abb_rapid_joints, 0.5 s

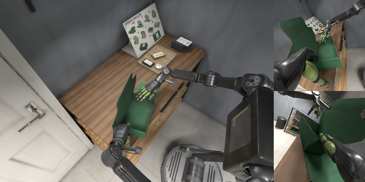R joints 29 36 -26 74 101 -61 -65, 527 -181 870, 10 45 -89, 44 78 44, 30, tips 55 104 74, 27 143 97, 4 153 102, -17 145 97, -40 124 84. L joints 45 25 -22 79 81 -88 -38, 525 127 981, -13 -28 -95, -38 90 -21, 71, tips 15 12 123, 15 -105 124, 6 -44 75, -10 -40 66, -22 -39 59. Torso joints 466. Base. Camera 381 369 1770, 23 -53 -82, -92 -39 0
T_ROB_R: MoveAbsJ [29.4,35.6,-25.8,74.2,100.9,-61.1,-64.9], vmax, fine, tool0;
T_ROB_R: g_MoveTo 29.6;
T_ROB_R: Set_thumb [55.2,103.7,74.3];
T_ROB_R: Set_index [27.0,143.4,96.8];
T_ROB_R: Set_middle [4.4,153.2,101.9];
T_ROB_R: Set_ring [-16.9,145.2,96.8];
T_ROB_R: Set_little [-40.5,124.0,83.9];
T_ROB_L: MoveAbsJ [45.4,24.8,-22.2,79.2,80.6,-87.6,-38.2], vmax, fine, tool0;
T_ROB_L: g_MoveTo 71.4;
T_ROB_L: Set_thumb [15.0,11.9,122.9];
T_ROB_L: Set_index [15.0,-105.4,123.7];
T_ROB_L: Set_middle [6.1,-43.7,74.6];
T_ROB_L: Set_ring [-9.6,-40.1,65.5];
T_ROB_L: Set_little [-21.7,-39.0,59.2];
Set_torso [466.1];
Set_base [0.0,0.0,0.0];

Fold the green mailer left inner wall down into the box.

T_ROB_R: MoveAbsJ [29.1,34.8,-27.0,72.3,99.2,-60.7,-66.6], vmax, fine, tool0;
T_ROB_R: g_MoveTo 33.5;
T_ROB_R: Set_thumb [52.3,99.4,82.8];
T_ROB_R: Set_index [27.1,143.6,96.3];
T_ROB_R: Set_middle [4.3,152.9,102.1];
T_ROB_R: Set_ring [-20.8,141.3,101.5];
T_ROB_R: Set_little [-38.4,124.1,83.1];
T_ROB_L: MoveAbsJ [39.0,28.4,-12.7,81.1,84.9,-82.7,-25.6], vmax, fine, tool0;
T_ROB_L: g_MoveTo 71.2;
T_ROB_L: Set_thumb [15.0,11.9,123.1];
T_ROB_L: Set_index [14.7,-105.7,123.7];
T_ROB_L: Set_middle [6.1,-44.1,74.9];
T_ROB_L: Set_ring [-9.6,-40.1,66.0];
T_ROB_L: Set_little [-21.4,-38.9,58.9];
Set_base [-0.1,0.0,0.0];
